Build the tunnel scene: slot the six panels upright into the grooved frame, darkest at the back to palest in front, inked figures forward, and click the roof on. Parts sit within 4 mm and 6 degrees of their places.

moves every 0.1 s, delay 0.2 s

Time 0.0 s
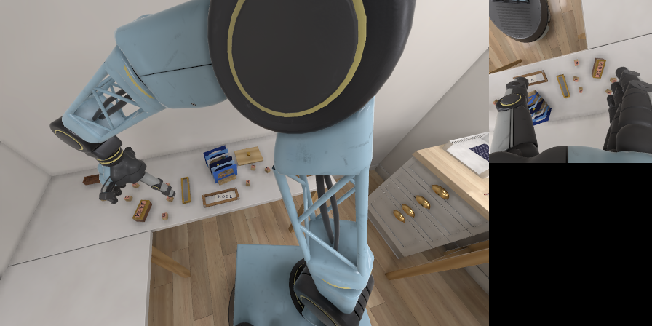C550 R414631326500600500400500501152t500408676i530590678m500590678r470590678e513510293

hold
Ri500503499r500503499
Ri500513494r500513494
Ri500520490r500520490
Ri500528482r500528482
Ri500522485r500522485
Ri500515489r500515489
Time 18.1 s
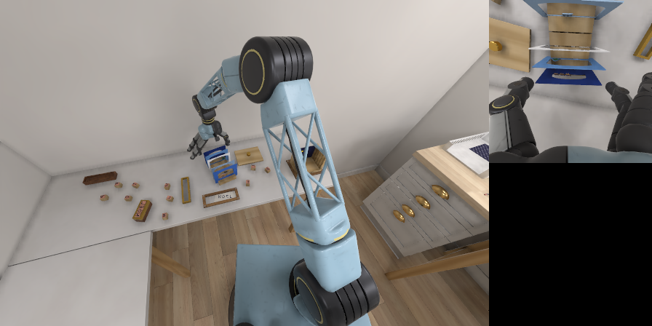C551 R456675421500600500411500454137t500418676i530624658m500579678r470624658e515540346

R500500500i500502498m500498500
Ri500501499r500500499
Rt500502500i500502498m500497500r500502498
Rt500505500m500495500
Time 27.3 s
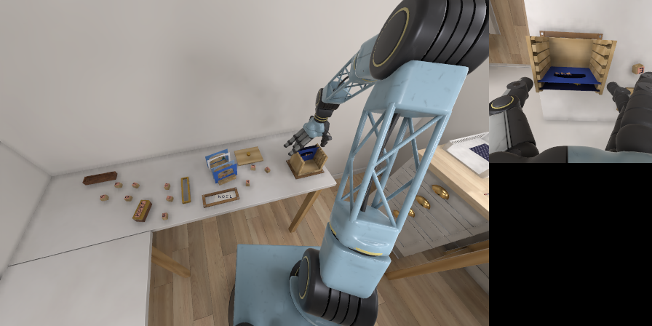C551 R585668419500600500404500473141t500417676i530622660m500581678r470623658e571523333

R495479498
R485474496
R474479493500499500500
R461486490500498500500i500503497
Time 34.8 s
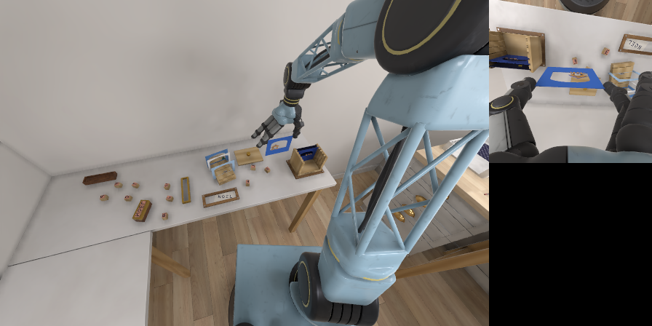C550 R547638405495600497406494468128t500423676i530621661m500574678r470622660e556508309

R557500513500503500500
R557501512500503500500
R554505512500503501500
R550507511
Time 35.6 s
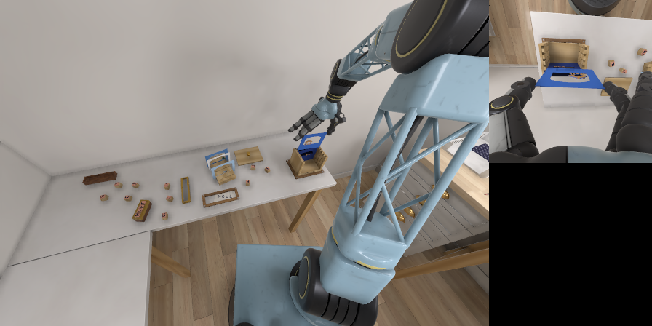C551 R586642415492600497404492474128t500423676i530621661m500574678r470622660e569514320

hold
hold
hold
R501502501
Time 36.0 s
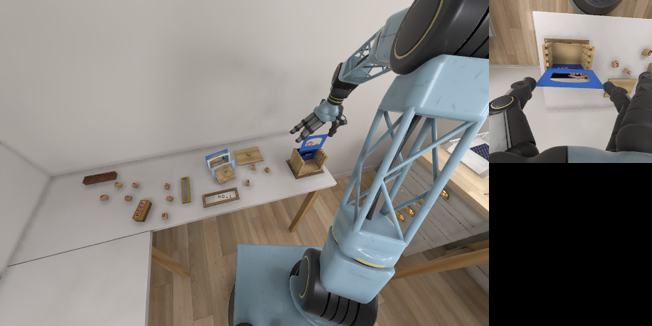C550 R587644415493600497404492474128t500423676i530621661m500574678r470622660e570515321

R502504501499500500500
R502505501
R501506501
R500505500
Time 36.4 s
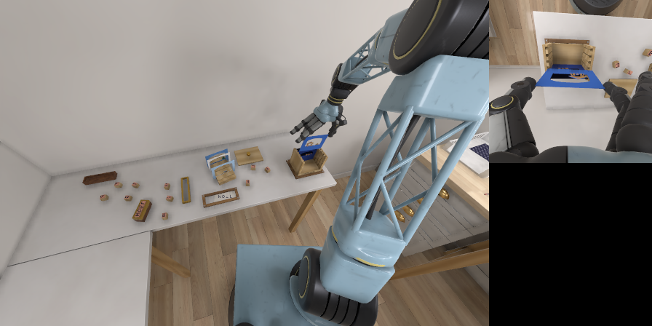C551 R588645415493600496404492474128t500423676i530621661m500574678r470622660e570516322

R501505500
R502504500
R501504500500500498500
R499504499500500497500
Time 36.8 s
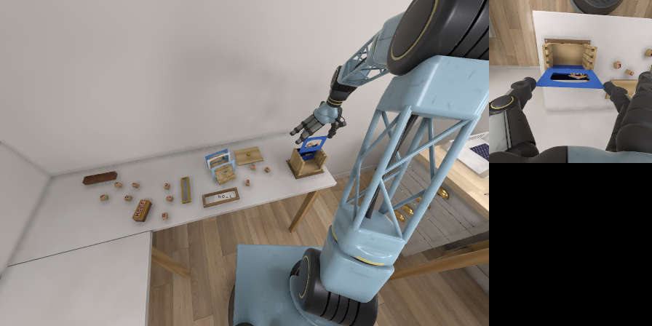C551 R588647415493600496404492474128t500423676i530621661m500574678r470622660e570516323

R496504499501499496500
R496505499501499497500
R497505499501500497500
R498504499
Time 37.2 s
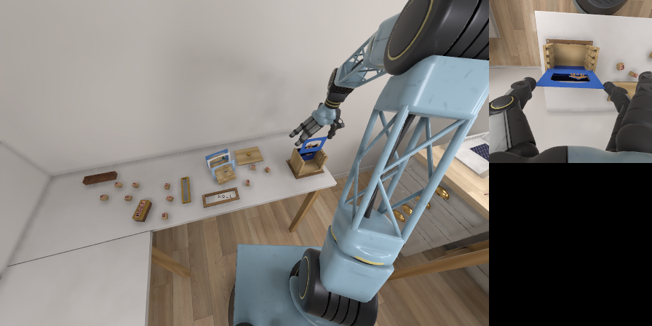C550 R587649415497600497404496473128t500423676i530621661m500574678r470622660e569516323

hold
R500500499500500499500
R500500500
hold
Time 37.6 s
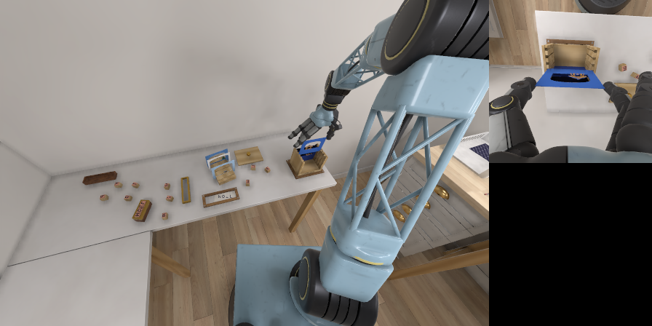C550 R587650415499600498404499474128t500423676i530621661m500574678r470622660e568516323

hold
R500504500
R499510500500500499500
R499518500
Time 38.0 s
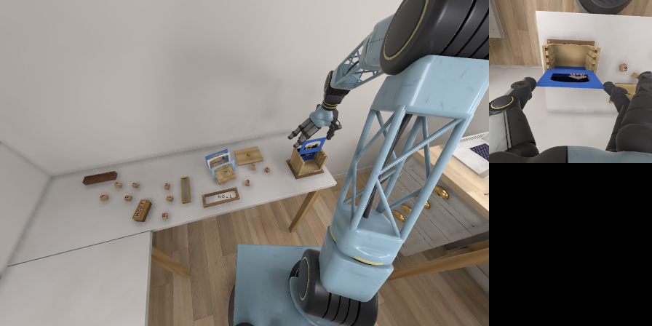C550 R587651415500600498404499474128t500423676i530621661m500574678r470622660e567516323

R500523499
R501526499
R501527500
R500525500
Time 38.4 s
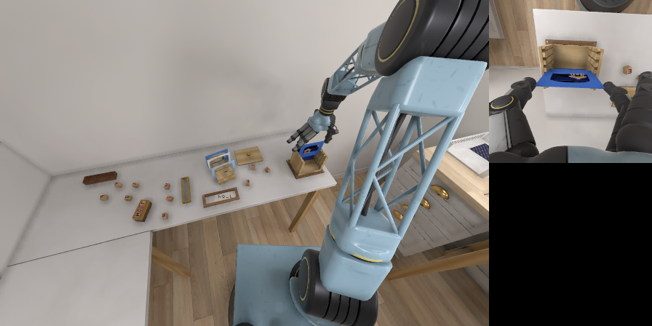C551 R587659415500600497404500474128t500423676i530621661m500574678r470622660e568519327

R500520500
R500512499m500500501
Rt500497500i500502498m500503501r500501499
Rt500495500i500504497m500505500r500502498
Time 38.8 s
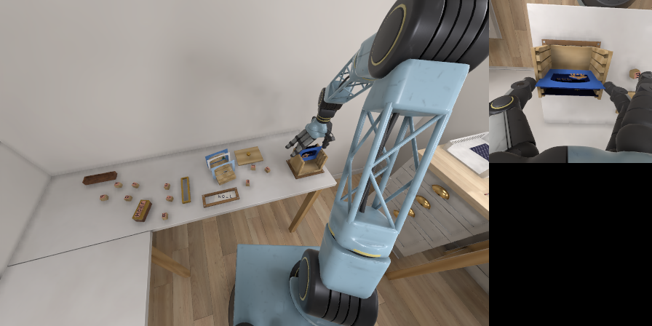C551 R587668415500600497404500474128t500423676i530621661m500575678r470622660e569521332

Rt500494500m500506500r500503497
hold
Ri500501499r500504496
hold
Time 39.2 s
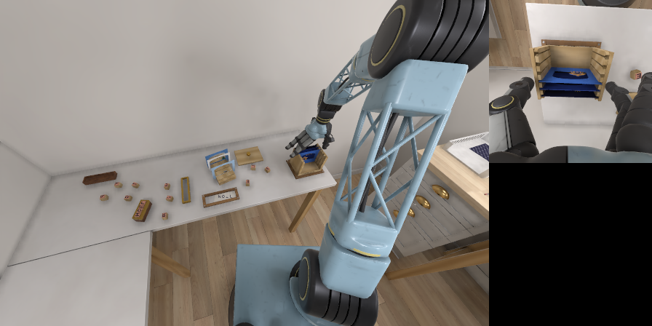C551 R587668415500600498404500474141t500417676i530624658m500581678r470622660e569521332

Rr500504496
Rr500503497
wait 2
R498490500
R495480500r500503497
R485475500500499500500
R474479501e484491489
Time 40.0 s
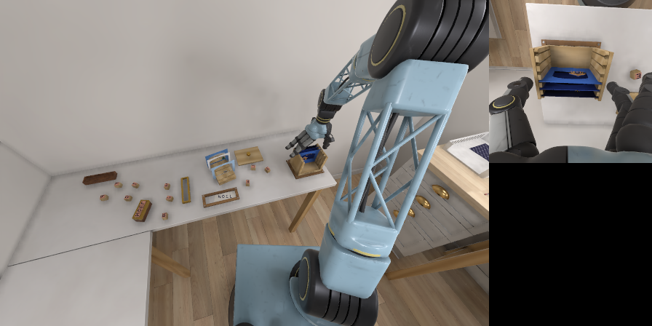C551 R586665415500600498404500474142t500416676i530624657m500582678r470621660e568520329

R460486501500498500500r500503497e479492493
R450492501500498500500e478494495
R444496500500497500500r500503497
R442499500500497500500r500503497
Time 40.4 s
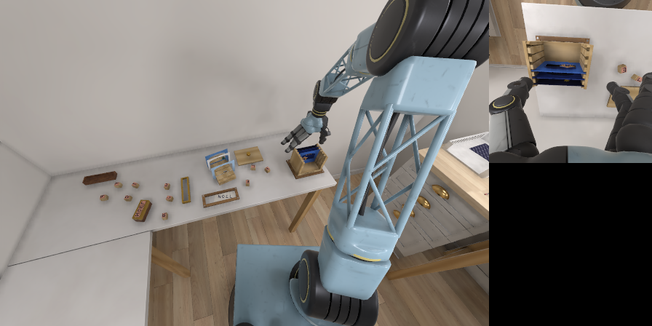C551 R574658415500600498404500472142t500416676i530624657m500582678r470619662e561517326

R441500500500497500500r500506494
R441500500500497500500
R442500501500497501500r500507494
R442500501500497501500
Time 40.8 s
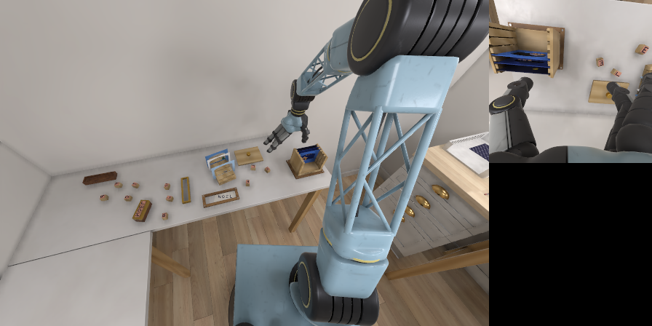C550 R550657414501600498405500468142t500416676i530624657m500582678r470618663e553516325

R443500500501497501500r500503497
R442500500501496500500r500503497
R442500501r500503497
R442500501500497501500
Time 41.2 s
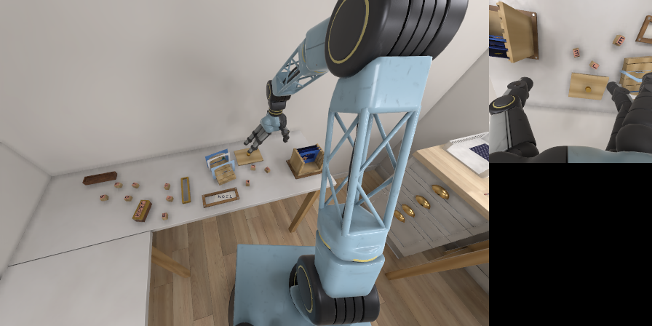C551 R527658414501600499407500464142t500416676i530624657m500582678r470622660e545517326

R442500500500496501500e476506505
R442499500500496501500
R441500500501497500500r500504496
R442500501501497500500
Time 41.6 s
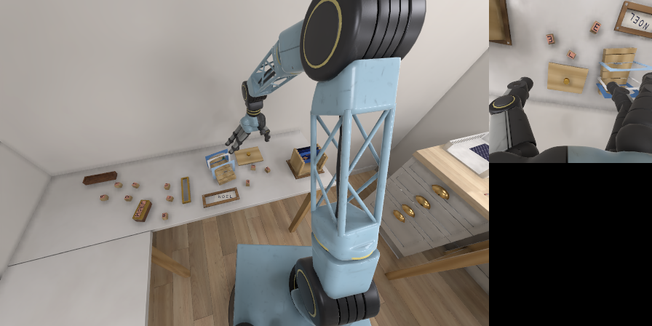C551 R503657414501600499409500459142t500416676i530624657m500582678r470622659e535520329

R443500501501497501500
R443501500500497501500
R446505501
R453509500500498500500
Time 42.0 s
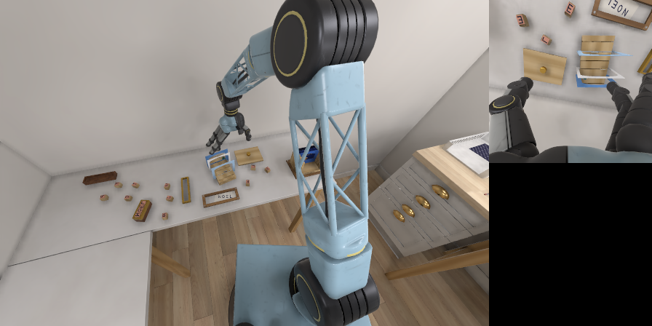C550 R479657414501600500410500456142t500416676i530624657m500582678r470622659e525524332

R467515500501498501500
R480519500501498501500
R492522500
R498521501
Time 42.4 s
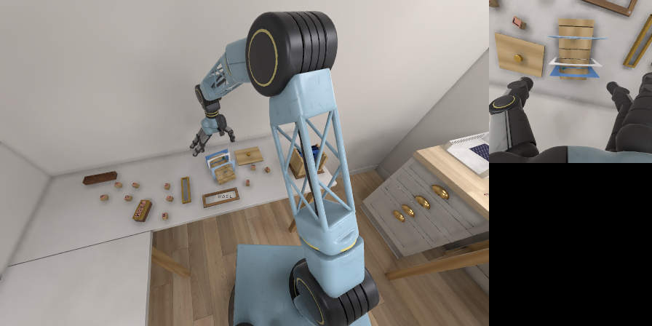C551 R462662414500600500412500453142t500416676i530624657m500582678r470622659e517530336

R501514500
hold
hold
hold
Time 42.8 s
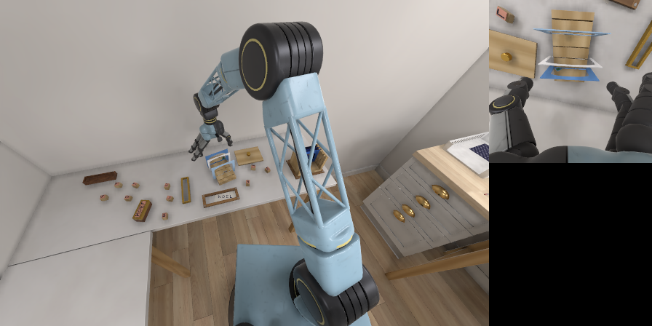C551 R461669414500600500412500453142t500416676i530624657m500582678r470622659e516532338

R500508500t500502500m500499500r500503497e495503501
R499516500500501500500t500501500m500499500
R499519500i500498501r500502498
R499515500i500501500r500503497
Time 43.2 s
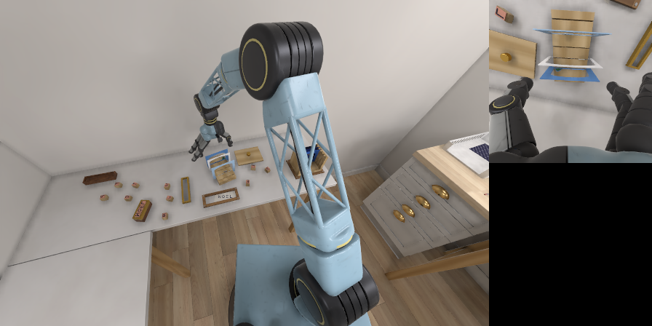C550 R461671414500600500412500453140t500417676i530624657m500581678r470622660e514533339

R500508499
R500503499i500500501m500499500r500503497
Ri500498502r500502498
Rt500501500i500501500r500504496
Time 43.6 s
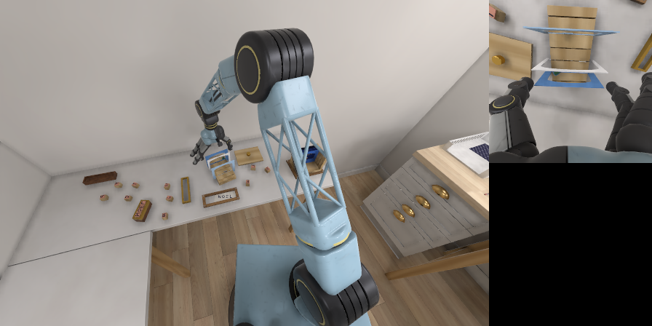C551 R460676414500600500411500454140t500417676i530624657m500580678r470621661e513535340

Rt500504500i500501499m500497500
Rm500496500
Rt500504500
Rm500496499
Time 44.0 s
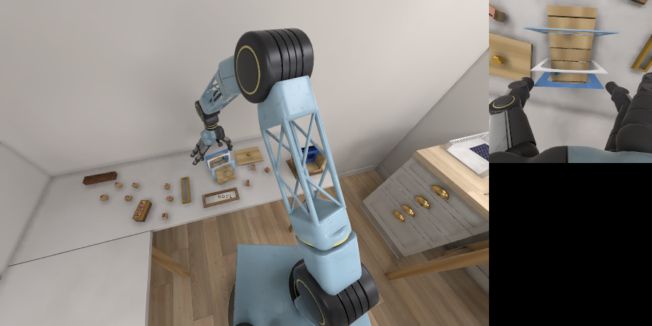C551 R460676414500600500411500454135t500420676i530624658m500578679r470620662e513535340

Rt500502499m500496499
Rt500502500m500496500
Rt500499500m500499501
Ri500502498r500504497
Rt500501500i500501499m500498500r500503497
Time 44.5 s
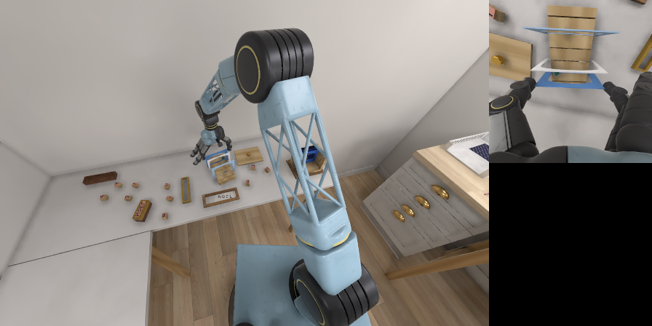C551 R460676414500600500411500454128t500422676i530622660m500574678r470620662e513535340

Rm500497500
Rr500501499
Rr500499501
R500498500
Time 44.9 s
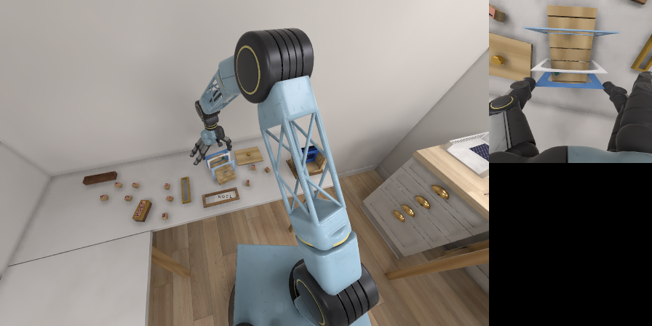C551 R460676414500600500411500454127t500422676i530620661m500573678r470623659e513535340

R500490500i500502498r500498502
R500479500
R500466500
R501457500r500501499
R503454500
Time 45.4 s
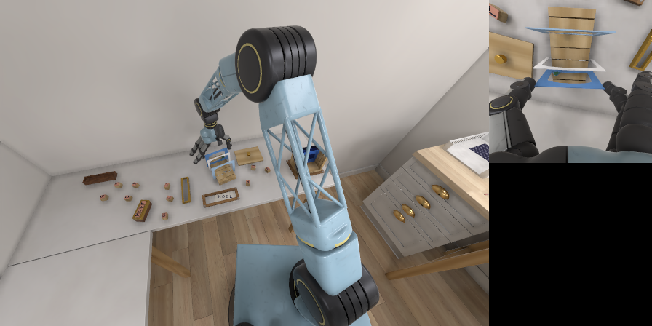C551 R460671414500600500411500454127t500422676i530619662m500573678r470621660e515532338

R506457499
R512463500
R517468500r500499501
R524473499499501500500
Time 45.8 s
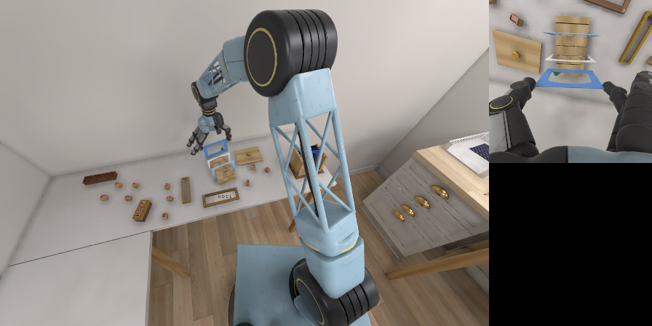C550 R462653414500600500411500453127t500422676i530618663m500573678r470622660e520525331

R529477499499502501500
R536482499499503501500r500500499
R542486498
R548490498500502500500e519487485
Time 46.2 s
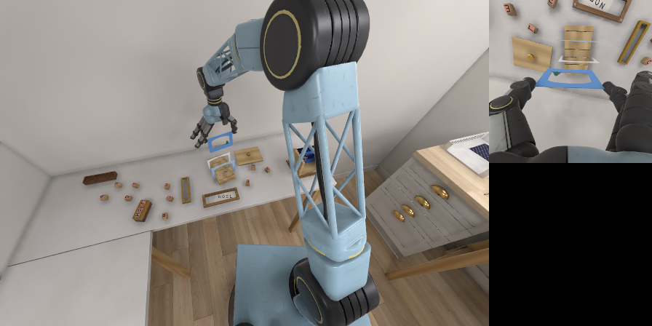C550 R472642414499600500411499455127t500422676i530618663m500573678r470621660e528519326

R553494498499503501500r500500501e520488485
R557497498499504501500
R559499498499503501500
R559500498499503500500
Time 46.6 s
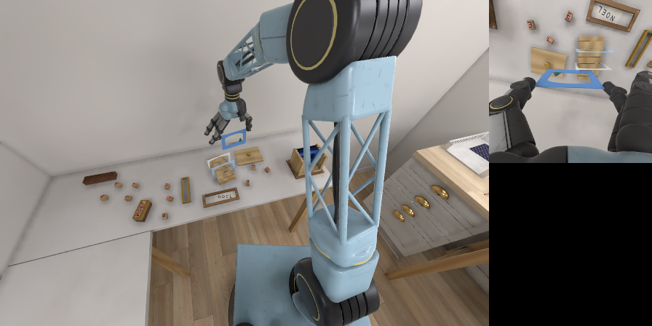C550 R492639413498600499409498458127t500422676i530618663m500573678r470622659e537514320

R559499498499503500500
R558500498499504500500
R558500497499504501500
R558500497500503501500
